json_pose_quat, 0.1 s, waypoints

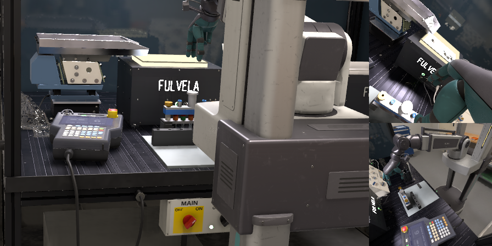R 658 48 273, -1 2 -100, 100 0 -1, 70, tips 15 5 122, 24 90 123, 6 90 123, -8 32 78, -18 32 70. Base. Camera -1124 626 509, 93 -29 -23, -28 -96 6
{"arm": {"position": [0.658, 0.048, 0.273], "rotation": [0.011, -0.709, -0.706, -0.005], "gripper": 0.070, "thumb": [0.015, 0.005, 0.122], "index": [0.024, 0.090, 0.123], "middle": [0.006, 0.090, 0.123], "ring": [-0.008, 0.032, 0.078], "little": [-0.018, 0.032, 0.070]}, "base": [0.000, 0.000, 0.000]}

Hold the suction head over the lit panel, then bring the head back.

{"done": true}
